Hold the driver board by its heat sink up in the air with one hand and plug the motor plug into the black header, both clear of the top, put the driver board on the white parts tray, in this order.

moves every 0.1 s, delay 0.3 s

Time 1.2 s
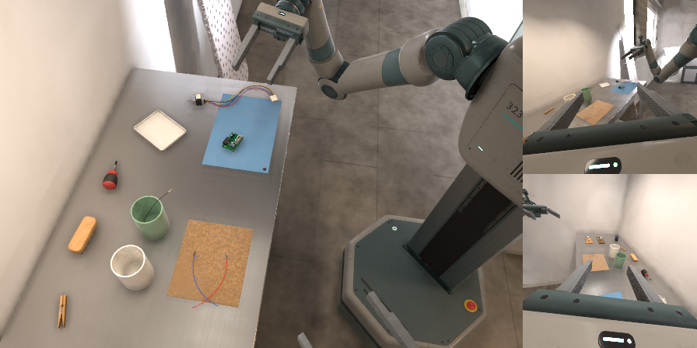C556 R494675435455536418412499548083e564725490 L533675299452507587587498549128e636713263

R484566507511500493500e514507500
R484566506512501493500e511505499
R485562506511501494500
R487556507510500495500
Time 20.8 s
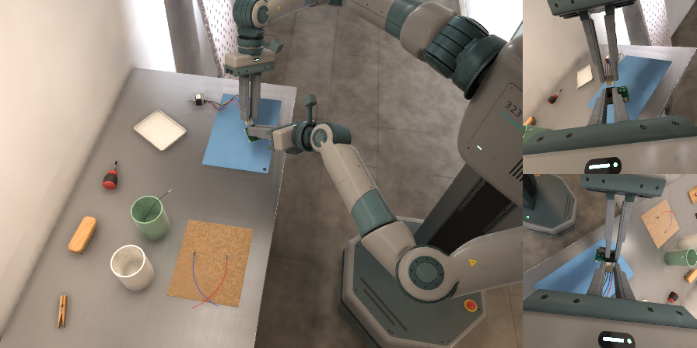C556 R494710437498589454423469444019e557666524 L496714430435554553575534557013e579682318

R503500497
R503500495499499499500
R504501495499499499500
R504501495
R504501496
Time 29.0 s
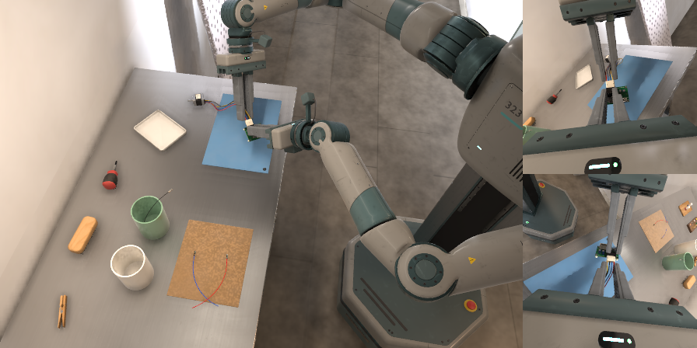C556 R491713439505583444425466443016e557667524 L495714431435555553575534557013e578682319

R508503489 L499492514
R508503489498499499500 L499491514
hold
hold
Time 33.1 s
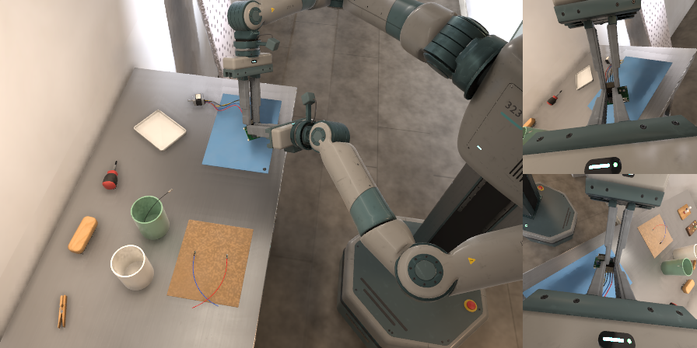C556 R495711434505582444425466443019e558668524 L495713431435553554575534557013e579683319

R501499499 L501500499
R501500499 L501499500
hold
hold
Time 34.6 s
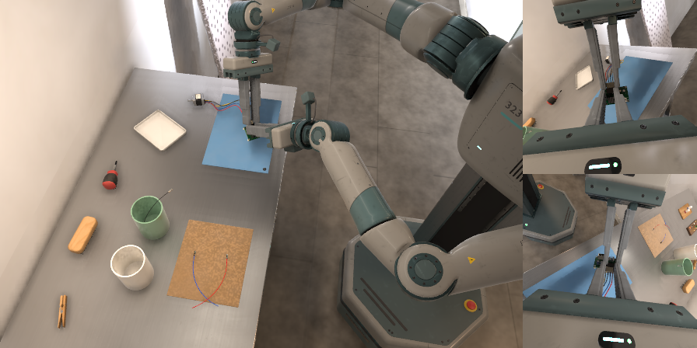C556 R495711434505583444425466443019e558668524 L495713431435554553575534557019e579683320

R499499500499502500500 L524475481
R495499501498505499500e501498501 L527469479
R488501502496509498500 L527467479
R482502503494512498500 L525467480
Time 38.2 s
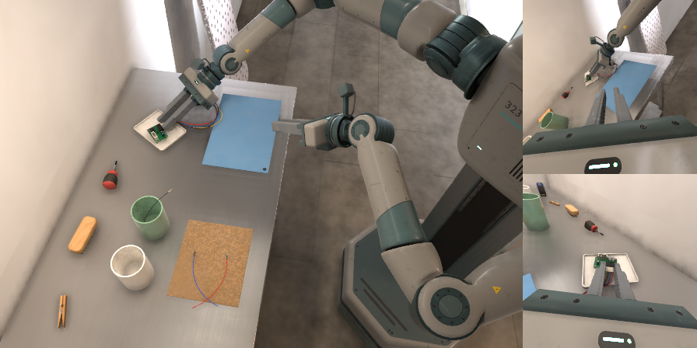C556 R428732449428548450443500582019e546663518 L512693418435554553575534557019e580674302

hold
R503499499500500499524
hold
hold
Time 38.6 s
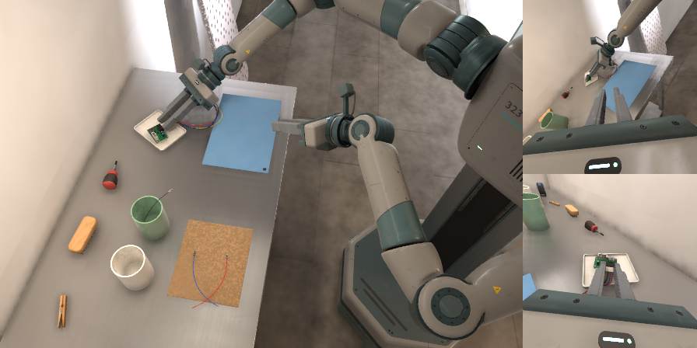C556 R429732449428548450443500582019e546662518 L512693418435554553575534557019e580674302

R503497500
R504496501
R505491502
R507486503
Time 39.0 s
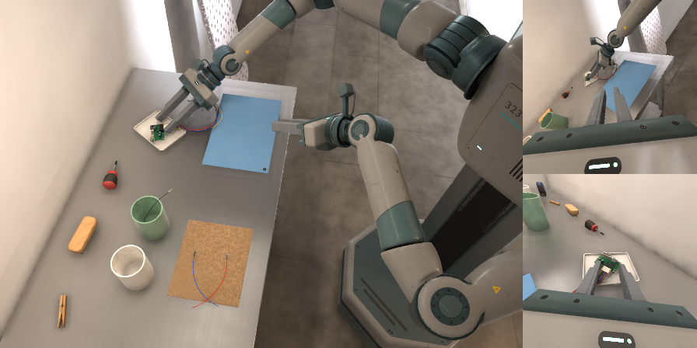C556 R429732449428548450443501582043e546662518 L512693418435554553575534557019e580674302

R509482503
R512481503
R514480503
R516479504
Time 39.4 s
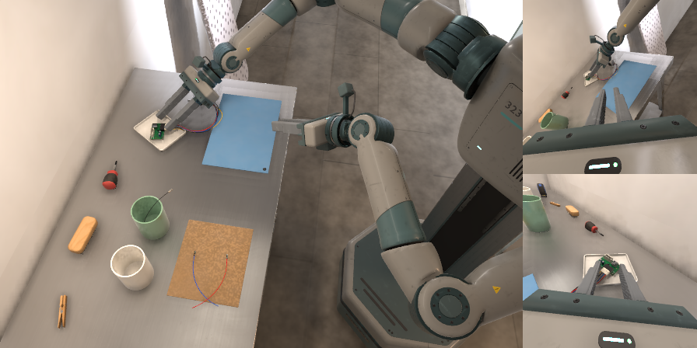C556 R430729450428548450443501582043e547660519 L512693418435554553575534557019e580674302

R526474508e539536515
R536469512e550546516
R542468515e553542515
R541470515e546534510
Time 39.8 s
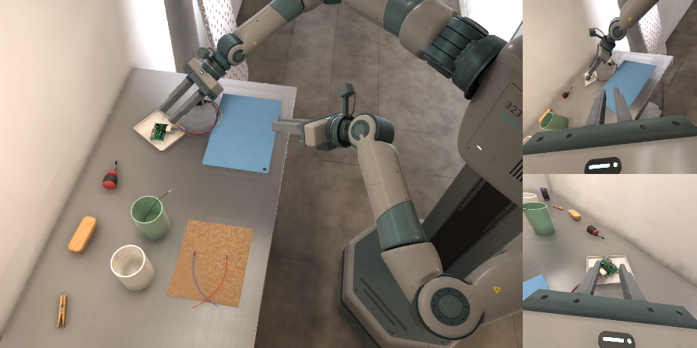C556 R435723452428549450443501582043e556665524 L512693418435554553575534557019e580674302

R534476512e537529505
R527482508e527522502
R517489504
hold
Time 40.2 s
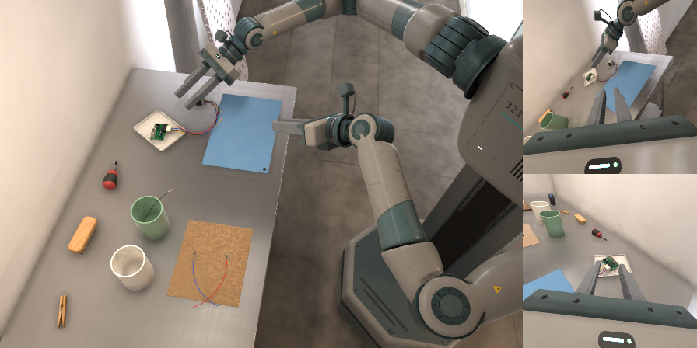C556 R448713458428548450443500582043e573679528 L512693418435554553575534557019e580674302

hold
R502498499
hold
hold
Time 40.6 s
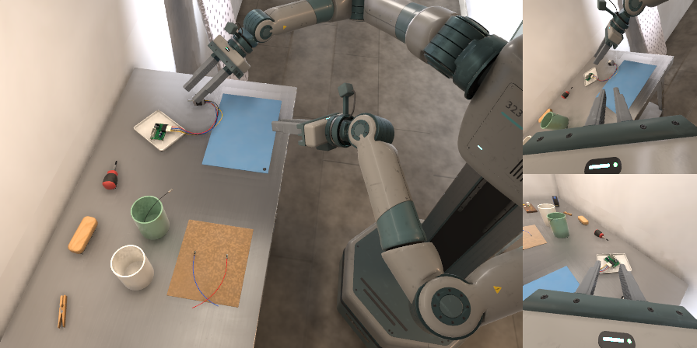C556 R452710459428548450443500582043e577682528 L512693418435554553575534557019e580674302

hold
hold
hold
hold
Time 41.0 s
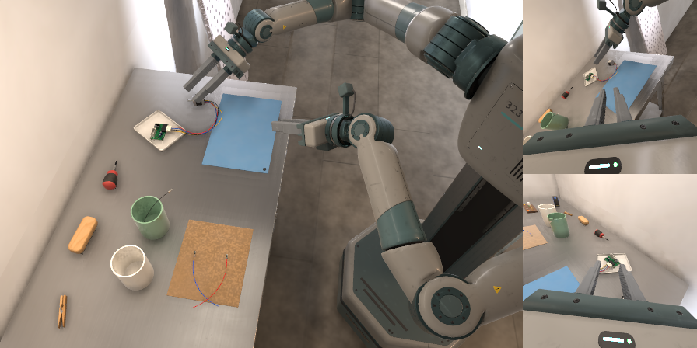C556 R452710459428548450443501582043e577682528 L512693418435554553575534557019e580674302

hold
hold
hold
hold
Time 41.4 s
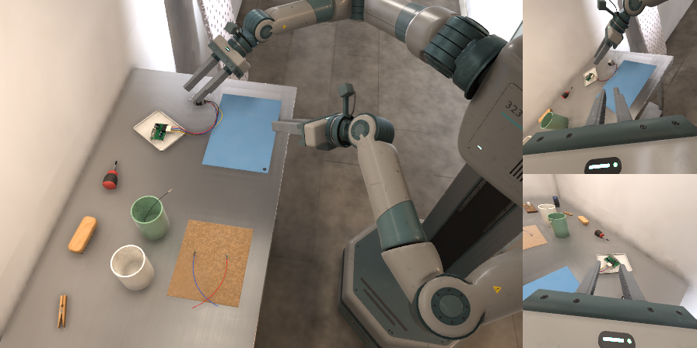C556 R452710459428548450443501582043e577682528 L512693418435554553575534557019e580674302

done
